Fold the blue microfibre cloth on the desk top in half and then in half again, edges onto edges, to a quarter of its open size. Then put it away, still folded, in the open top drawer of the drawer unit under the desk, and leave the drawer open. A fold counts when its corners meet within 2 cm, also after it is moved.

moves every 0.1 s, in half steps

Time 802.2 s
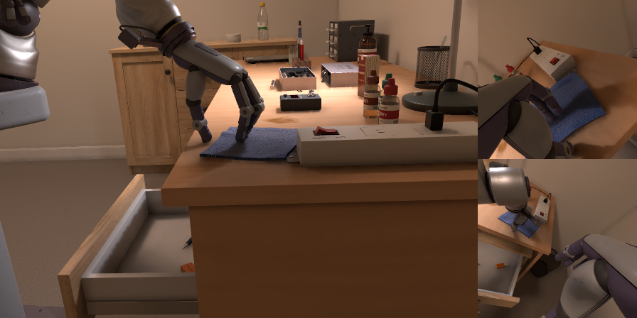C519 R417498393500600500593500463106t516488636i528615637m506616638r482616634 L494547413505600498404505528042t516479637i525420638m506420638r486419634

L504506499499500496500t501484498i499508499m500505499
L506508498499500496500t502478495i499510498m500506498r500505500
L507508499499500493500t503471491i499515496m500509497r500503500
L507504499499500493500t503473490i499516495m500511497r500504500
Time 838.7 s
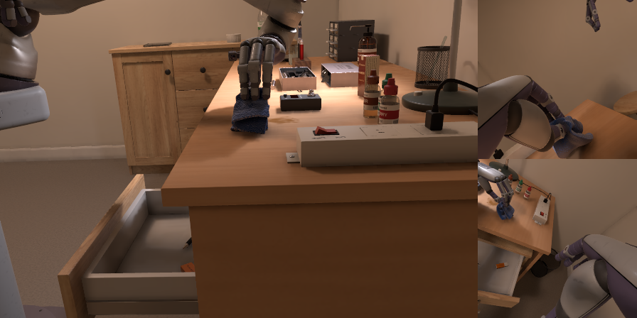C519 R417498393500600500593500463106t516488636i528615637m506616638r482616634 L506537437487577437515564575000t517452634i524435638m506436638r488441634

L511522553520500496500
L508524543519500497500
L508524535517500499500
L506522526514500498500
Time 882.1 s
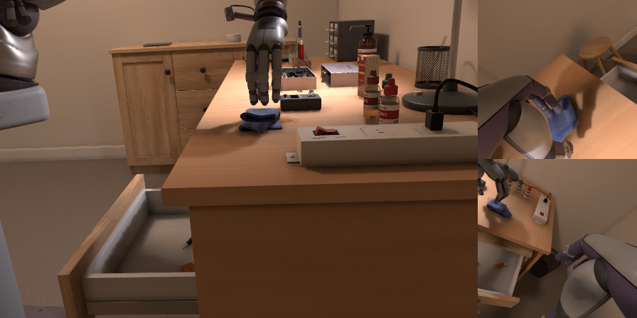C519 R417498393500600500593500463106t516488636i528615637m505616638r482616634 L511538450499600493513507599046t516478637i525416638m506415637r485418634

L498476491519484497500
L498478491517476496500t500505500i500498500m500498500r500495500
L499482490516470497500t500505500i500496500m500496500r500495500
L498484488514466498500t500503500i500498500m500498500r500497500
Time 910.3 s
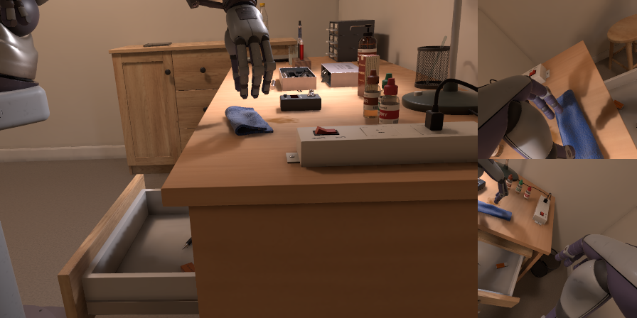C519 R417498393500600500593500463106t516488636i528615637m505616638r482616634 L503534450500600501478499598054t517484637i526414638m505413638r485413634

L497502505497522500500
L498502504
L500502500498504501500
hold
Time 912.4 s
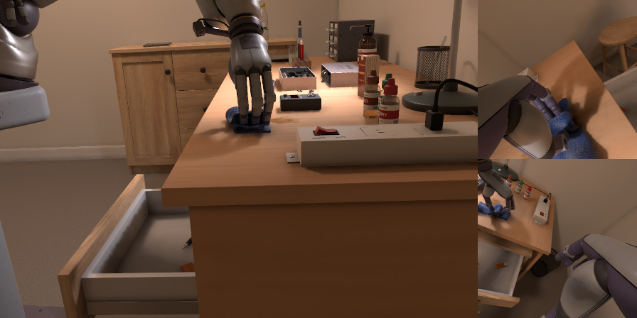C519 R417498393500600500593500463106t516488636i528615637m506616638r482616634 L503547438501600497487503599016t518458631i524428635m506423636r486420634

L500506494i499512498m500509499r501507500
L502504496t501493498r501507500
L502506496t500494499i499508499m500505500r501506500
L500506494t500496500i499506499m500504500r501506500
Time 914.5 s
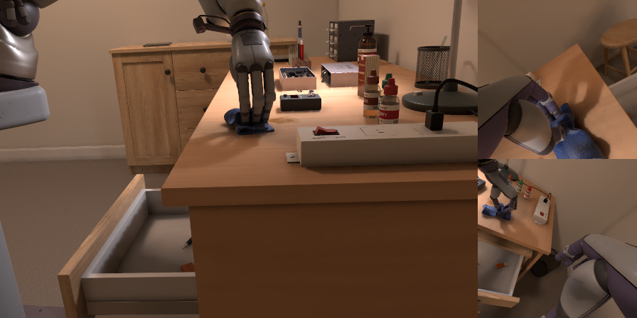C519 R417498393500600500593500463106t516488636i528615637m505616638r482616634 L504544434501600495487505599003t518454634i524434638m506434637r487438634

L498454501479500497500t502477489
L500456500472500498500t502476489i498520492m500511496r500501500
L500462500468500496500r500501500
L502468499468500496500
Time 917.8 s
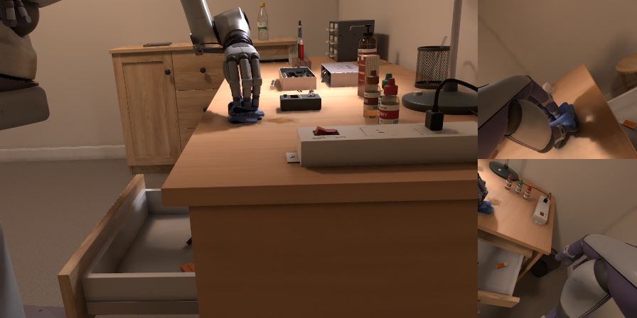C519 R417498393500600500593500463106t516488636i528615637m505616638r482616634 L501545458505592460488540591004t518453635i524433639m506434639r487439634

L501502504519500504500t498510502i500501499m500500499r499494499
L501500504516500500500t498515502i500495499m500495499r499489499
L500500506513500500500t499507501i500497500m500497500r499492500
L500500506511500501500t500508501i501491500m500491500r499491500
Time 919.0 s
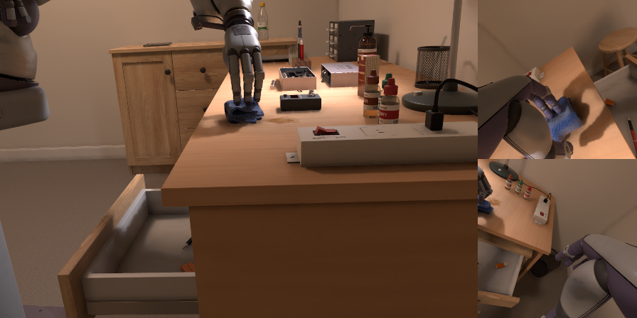C519 R417498393500600500593500463106t516488636i528615637m506616638r482616634 L500541461501599488486512598048t516478637i526414638m506414637r485419634

L510474487515474506500t501505500i500500501m500500501r500495500
L510480487514470507500i500499500r500496500
L508484488511468507500
L508488488510468505500t500504500i500497500m500496500r500496500
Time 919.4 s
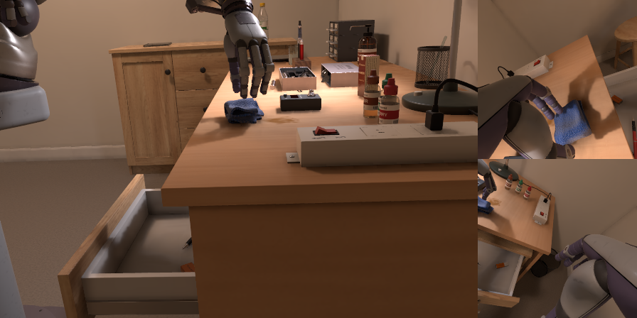C519 R417498393500600499593500463106t516488636i528615637m505616638r482616634 L502536459498600499465500594052t517483637i526414638m505414638r485414634

L508488488508466504500t500502500i500498500m500498500r500498500
L507490489507466502500t500506500i501495500m500495500r499494500
L505490490505466503500t500502500i500498500m500499500r500498500
L505490490505468503500t500507500i501494500m500494500r499494500
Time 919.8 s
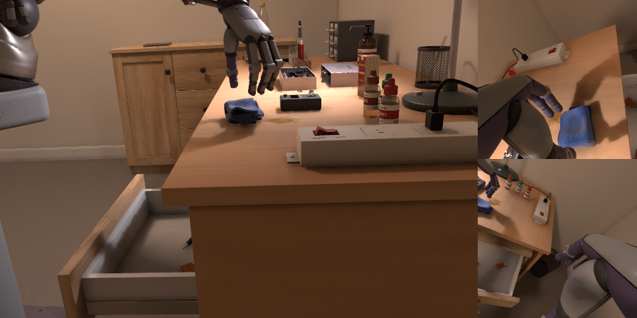C519 R417498393500600500593500463106t516488636i528615637m506616638r482616634 L503534457494600503442494581061t517487637i526410638m506410638r485409634

L505490490504468502500t500502500i500498500m500498500r500498500
L504492489503466500500t500507500i501493500m500493500r499493500
L502494490504466502500t500502500i500498500m500498500r500498500
L501494492503466500500t500507500i501493500m500493500r499493500
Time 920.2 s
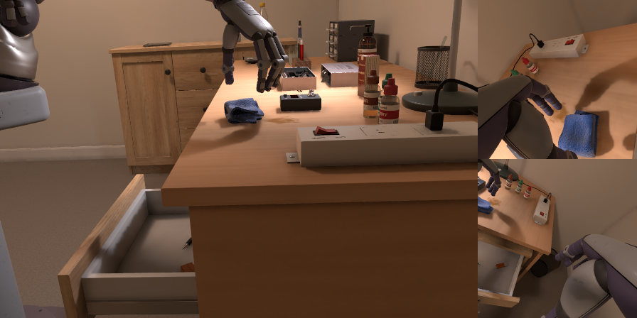C519 R417498393500600500593500463106t516488636i528615637m505616638r482616634 L504532455492600504423491564072t516493637i527404638m505404638r484404634

L501494492503466500500t500503500i500498500m500497500r500498500
L501496492503468497500t500507500i501493500m500493500r499493500
L499498493502468496500t500503500i500497500m500497500r500497500
L498498494500468497500t500505500i501495500m500495500r500495500
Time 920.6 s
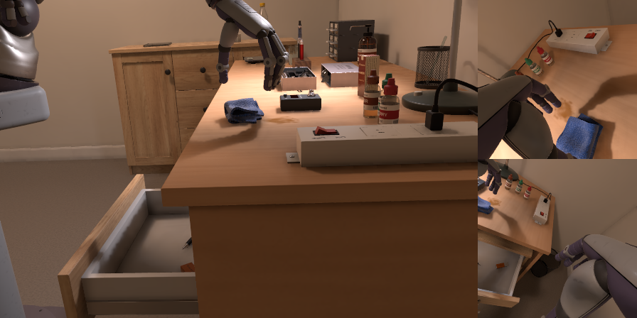C519 R417498393500600500593500463106t516488636i528615637m506616638r482616634 L504531453491600504410491542083t516498637i527399638m506398638r484398634

L496500493500468497500
L496500493500468497500t500503500
L495500494499468496500r500499500
L495500497500470494500
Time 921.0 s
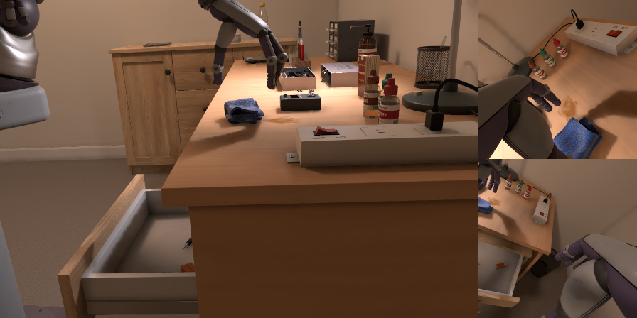C519 R417498393500600500593500463106t516488636i528615637m505616638r482616634 L503531452493600501402493518090t516502637i527396638m505396638r483395634

L495500497500470494500
L495500497501470492500
L493500495499470490500
L492502496499476493500
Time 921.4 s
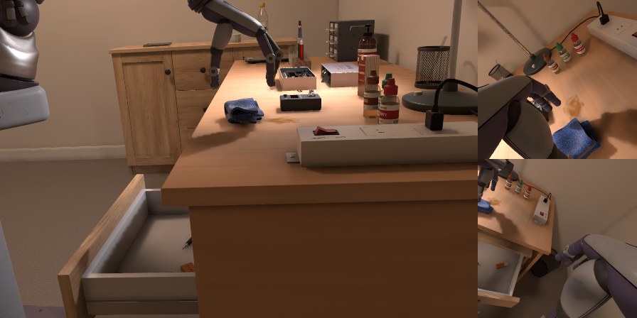C519 R417498393500600500593500463106t516488636i528615637m506616638r482616634 L502531451499600500400499495090t516502637i527396638m506396638r483395634

L494502500500482494500
hold
L499500498500498500500
L500500500
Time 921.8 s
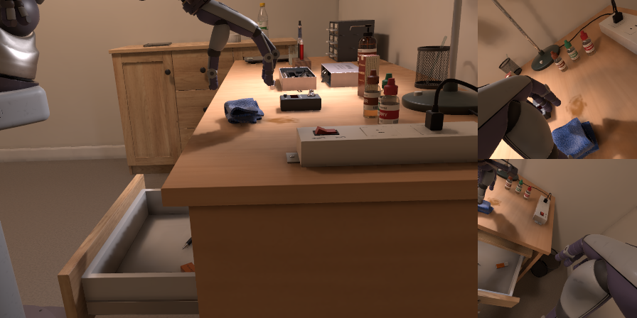C519 R417498393500600500593500463106t516488636i528615637m505616638r482616634 L502531451501600500401501487090t516502637i527396638m506396638r483395634

hold
Lt500498500i500501500m500501500r500501500
L503500495500508500500t500495501i500502500m500502500
L507500489500516503500t500499500i500501500r500503500
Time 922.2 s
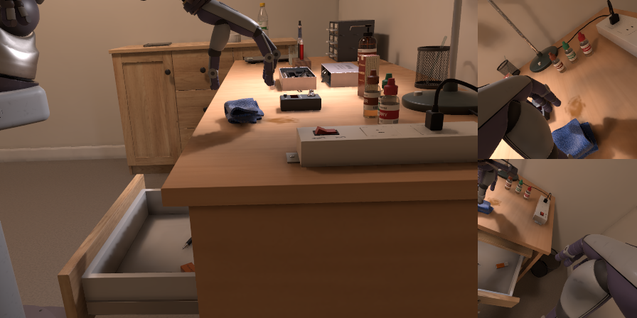C519 R417498393500600500593500463106t516488636i528615637m506616638r482616634 L502531450501600500400501491086t516499638i527398638m505397638r483396634

L510500487500524506500m500501500
L511500485498530507500t500492500i500504500m500503500r500505500
L510502487498532507500t500500499i500501500m500502500r500502500
L508502488500532506500t500498500i500503500m500505500r500505500
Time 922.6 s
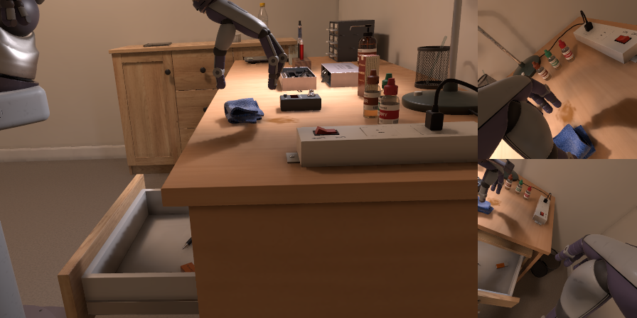C519 R417498393500600500593500463106t516488636i528615637m506616638r482616634 L504532447496600500401496513081t516496637i527400638m506399638r484400634

L508502488500534503500t500498500i500503500m500505500
L508502488500532503500t500496500m500505500r500505500
L507502489500532503500i500503500m500504500
L506502492500534503500t500497500i500503500m500505500r500505500
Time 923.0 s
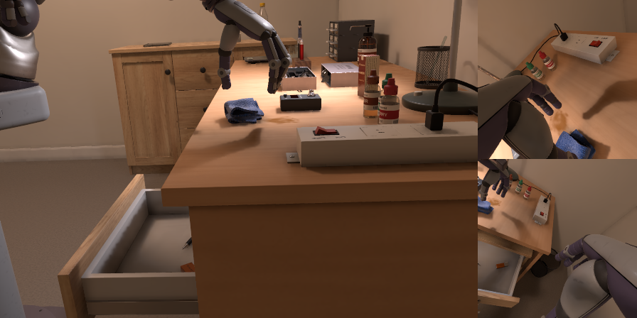C519 R417498393500600500593500463106t516488636i528615637m505616638r482616634 L505532445494600502408494538073t516493637i527403638m505405638r484405634

L506502495500534503500t500497500i500503500
L503504495498534501500t500496500i500503500m500505500r500505500
L502504496498534501500i500504500
L500506497498534501500t500496500m500505500r500504500
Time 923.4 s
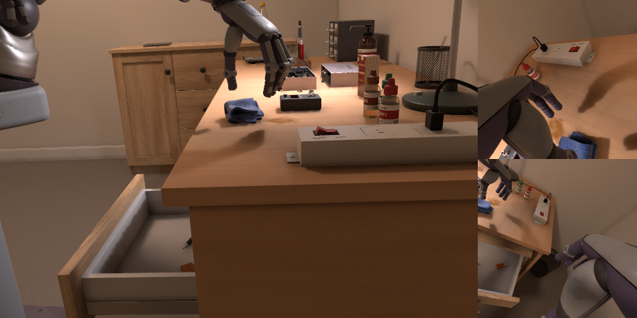C519 R417498393500600500593500463106t516488636i528615637m505616638r482616634 L506533444494600503421493561065t516490637i526407638m506410638r485410634

L502504499500534500500t500496500i500504500
L500504500499534498500t500496500i500504500m500505500r500504500
L498504501499534498500t500496500i500504500m500503500
L498506504499534498500t500496500i500505500m500504500r500505500
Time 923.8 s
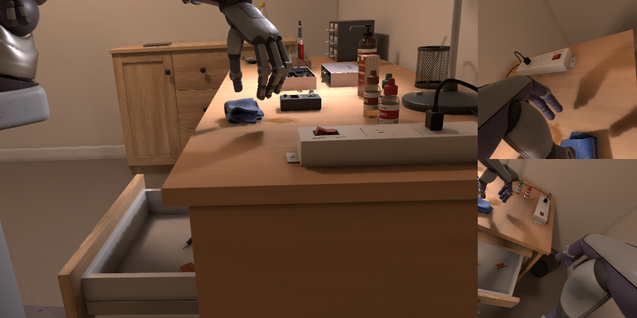C519 R417498393500600500593500463106t516488636i528615637m506616638r482616634 L506534444496600504440494580055t516485637i526412638m505415638r485414634

L497508505497536500500t500496500i500505500m500503500
L495508507496536498500t500496500i499506500m500503500r500504500
L494508508496534498500t500496500i500505500m500502500
L492508509496534498500t500499500i500502500m500501500
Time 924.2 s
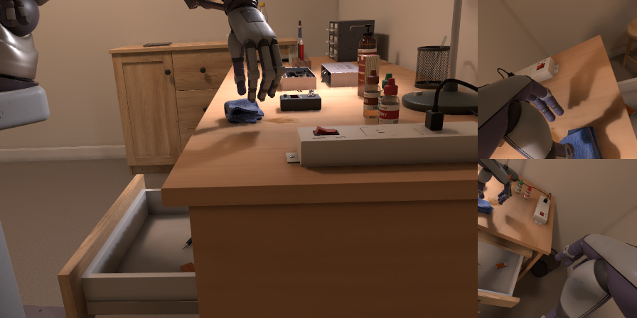C519 R417498393500600500593500463106t516488636i528615637m506616638r482616634 L505536445498600502464497593045t517480637i525418638m505419638r485419634

L492510512496534498500t500491499i500506499m500503499
L493510511495532497500t500498500i500501500m500501500
L495520507497520497500
L497530503t500502500m500499500
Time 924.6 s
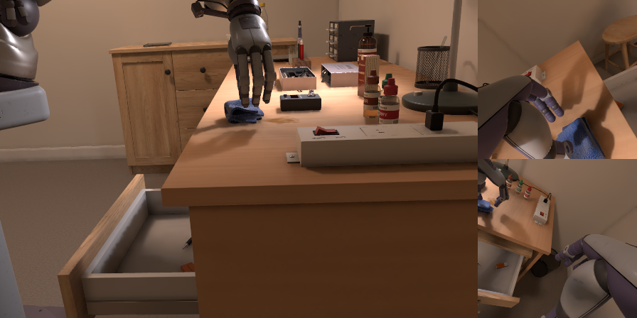C519 R417498393500600500593500463106t516488636i528615637m505616638r482616634 L504539447501600500482500598041t516477637i525420638m506420638r485419634

L497532500i500499500m500499500
L500526500
L500518500
L500510500t500497500i500503500m500502500r500503500
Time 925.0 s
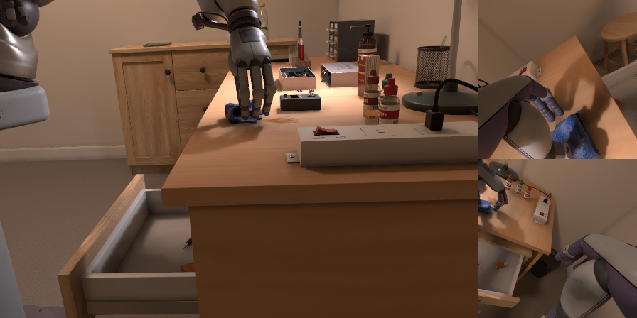C519 R417498393500600500593500463106t516488636i528615637m505616638r482616634 L503544447500600500482500598042t516478637i525419638m506419638r486419634

L500504500t500494499i500505499r501506500
L500502503t500498500i500503500r500502500
L500502506t500498500r500504500
Lt501491498i500505499m500503499r500504500
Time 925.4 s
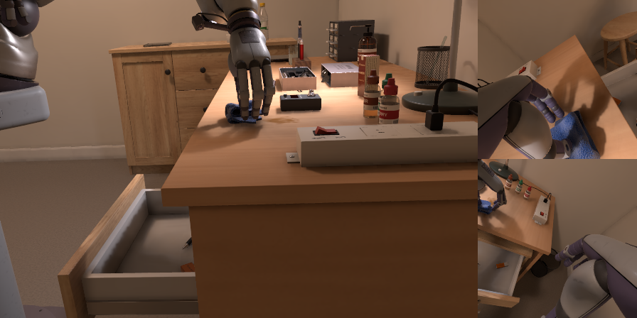C519 R417498393500600500593500463106t516488636i528615637m505616638r482616634 L503544448500600500482500598035t516474636i525423638m505421638r486424634

L498502504t500500501i500502500m500502500r500502500
L500502506t500498501i500505500m500504500r500504500
L500500506t500499501m500504501
Lt500497500i500504500m500504500r500505500
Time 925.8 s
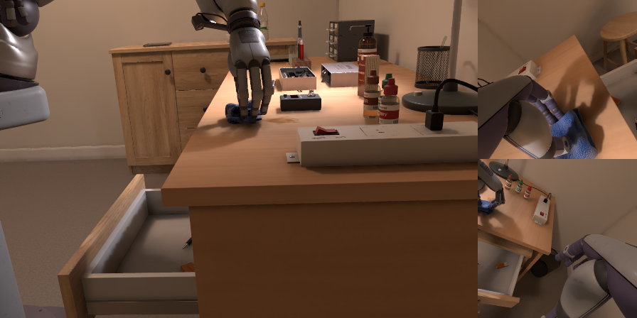C519 R417498393500600500593500463106t516488636i528615637m505616638r482616634 L503544449501600500482500598026t517469637i524428638m506426638r486428634

L500502506t500497500i500505500m500505500r500504500
L500502506t500497500m500505500r500505500
L500502506i500505500m500505500
Lt500498500i500505500m500505500r500505500
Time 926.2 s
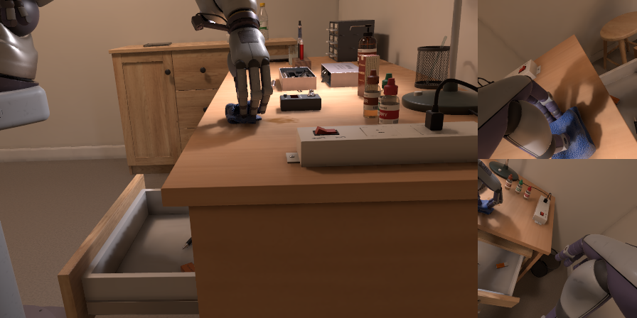C519 R417498393500600500593500463106t516488636i528615637m505616638r482616634 L503545450500600500482500598016t517465636i524434638m505432638r487434634

L500502506t500498501i500505500m500505500
Lt500498501i500505500m500505500r500505500
L500500506t500497501i500505500m500505500r500505500
Lt499496500i499506500m500505500r500505500
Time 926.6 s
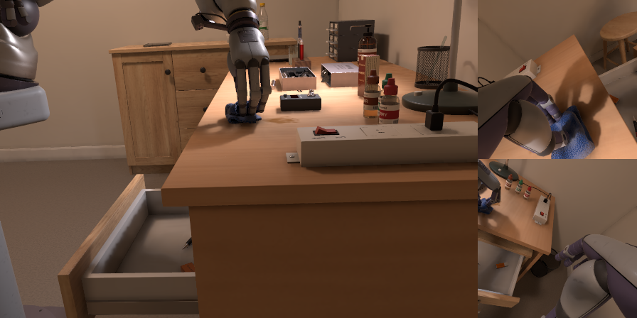C519 R417498393500600500593500463106t516488636i528615637m505616638r482616634 L503544451500600500482500598007t517462637i523439638m506438638r487439634

L500500503t499495500i499506500m500505500r500505500
L500498500t500494500i499507499m500505500r500505500
L500492500t500493499i499508498m500506499r500505500
L500486500t500497499i500504499m500506499r500504500
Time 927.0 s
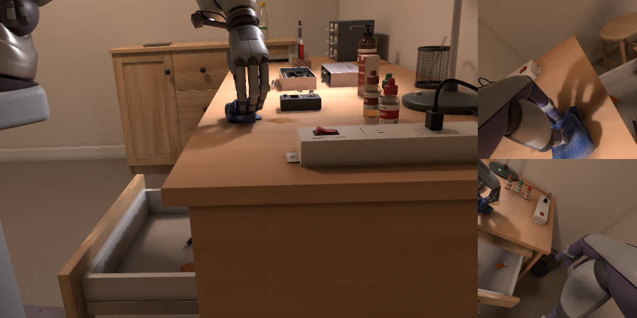C519 R417498393500600500593500463106t516488636i528615637m505616638r482616634 L503543451500600500482500598004t517461638i523441639m506442639r488445634

L501480502m500507499
L501476502t501484496i499510497m500504498
L500482500t502471489i499517493m500507495
Lt504460482i498523489m500510493
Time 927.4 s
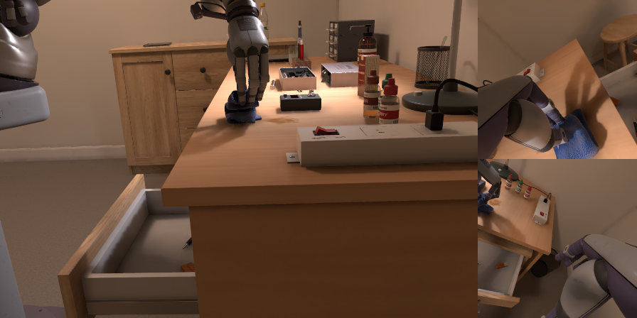C519 R417498393500600500593500463106t516488636i528615637m505616638r482616634 L503539451501600500482500598001t516460638i523442639m506443638r488447634

Lt504461482i498524489
hold
L500500497
L503500479500504500500
L505500459500508500500
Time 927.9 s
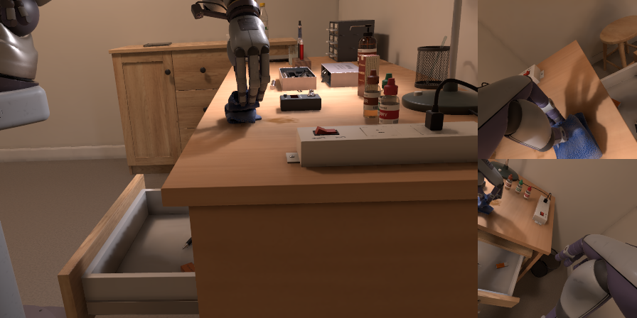C519 R417498393500600500593500463106t516488636i528615637m506616638r482616634 L503539448500600500484500599000t516459638i523442639m505443638r488447634

L507498447500508500500
L508496441
L507498437498502501500
L508494441
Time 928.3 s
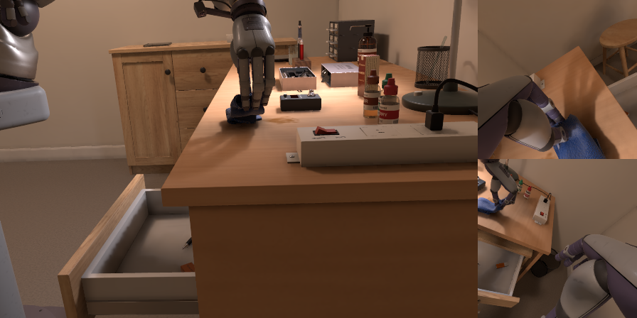C519 R417498393500600499593500463106t516488636i528615637m506616638r482616634 L505539435500600500487500599000t517459638i523442639m505443638r488447634

L505484472492500499500
L499472508482500497500
L496472532476500497500
L495480538476500497500
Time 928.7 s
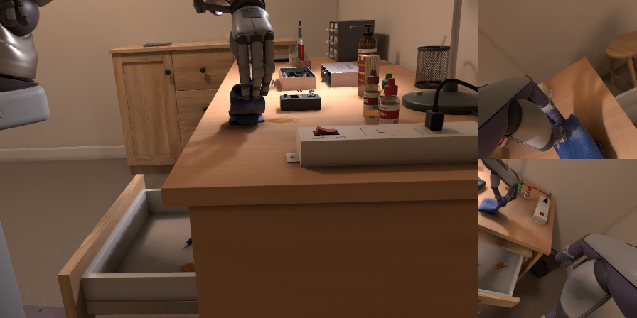C519 R417498393500600500593500463106t516488636i528615637m505616638r482616634 L505533436502599486487514598000t517459638i523441639m506442638r488447634

L497488537479500497500
L497494531483500499500
L498498520490500498500
hold
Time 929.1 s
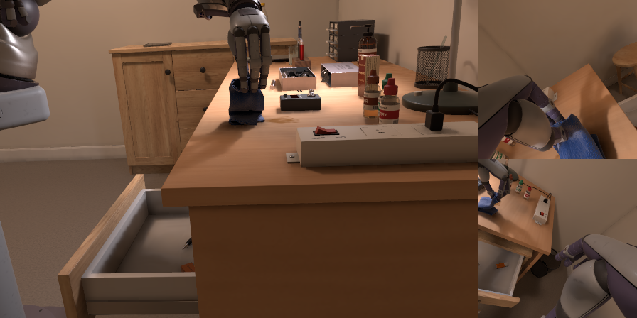C519 R417498393500600500593500463106t516488636i528615637m505616638r482616634 L504532441504597476488525596000t517458637i523441639m505442639r488447634

hold
hold
L502502472504500502500
L505504446510500502500
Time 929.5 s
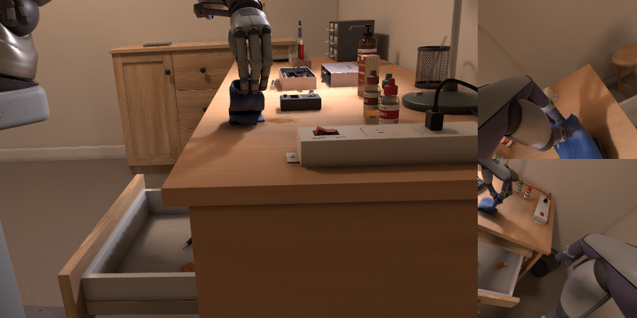C519 R417498393500600500593500463106t516488636i528615637m505616638r482616634 L505532437503598478487522597000t517458638i523441639m506442639r488447634

L506506442513500502500
L507508452514500501500
L504512473513500500500
L501512502508500501500
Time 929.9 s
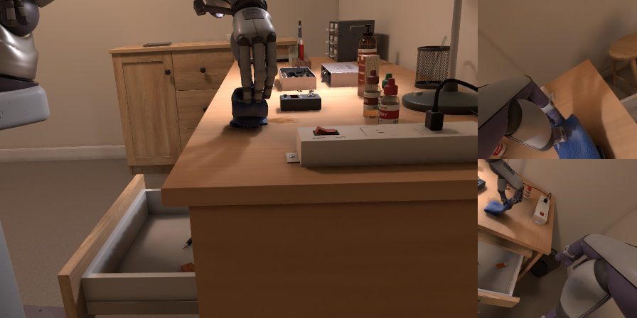C519 R417498393500600499593500463106t516488636i528615637m505616638r482616634 L505535430502599488487512598000t517459638i523441639m505442638r488447634

L497504537501500502500
L493498563494500500500
L491500573489500499500
L490508572486500499500
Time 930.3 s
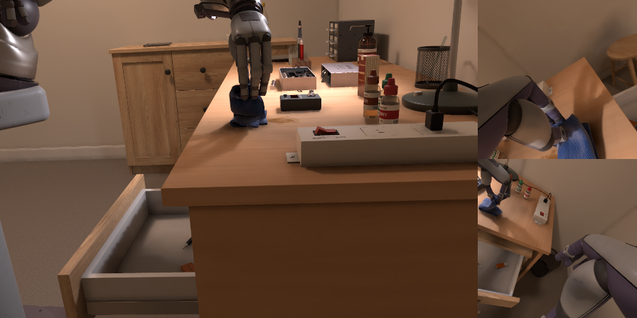C519 R417498393500600500593500463106t516488636i528615637m506616638r482616634 L504535443502598483487517598000t517459638i523441639m505442638r488447634

L490516563482500497500
L492522559482500497500
L494524549483500499500
L495524541483500499500
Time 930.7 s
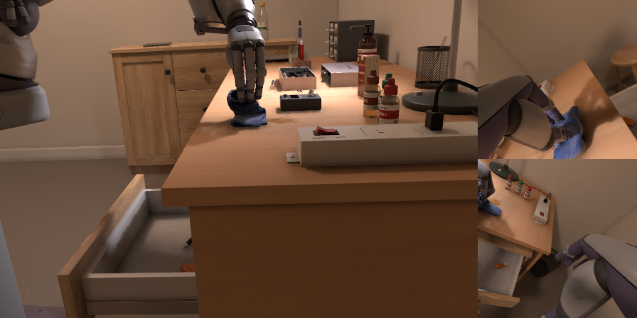C519 R417498393500600500593500463106t516488636i528615637m506616638r482616634 L502539454504595469488531594000t517458637i523441639m505442639r488447634

L496526535486500499500
L496526532489500499500
L497522521490502498500
L499520514492500499500i498525489
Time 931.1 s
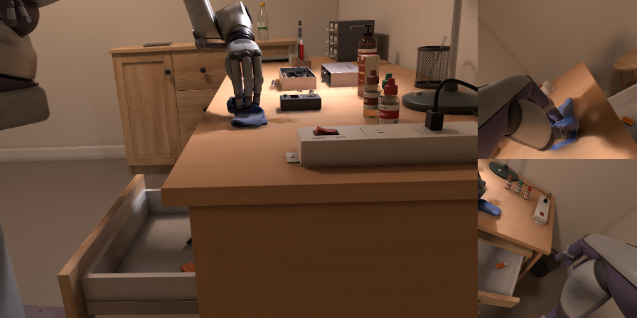C519 R417498393500600500593500463106t516488636i528615637m505616638r482616634 L502544460505592460489540591000t517458637i523441639m505442639r488447634

L499512508t503472488i498519492m500508495r500498500
L500506506t501487495i499509496m500503497r500495500
L498504504t500503499i500496499m500494499r499493500
L500504506t500499499i500501498m500500499
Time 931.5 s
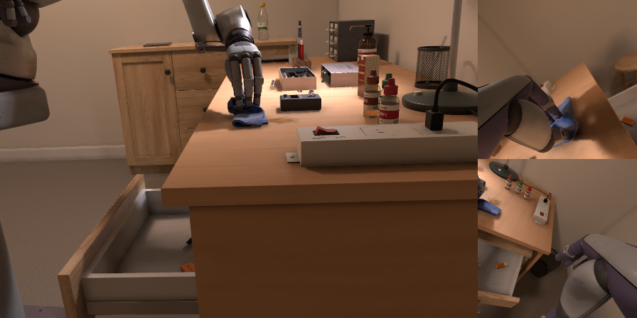C519 R417498393500600500593500463106t516488636i528615637m505616638r482616634 L502545461506591459488541590004t517458637i523437639m506438638r488442634

L500504506t500505500i500496498m500495499r499492500
L498504504i500498498m500498500
L498502504t500510500i501493497m500491499r499491500
L500502503t500508501i500496499m500495500r500497500
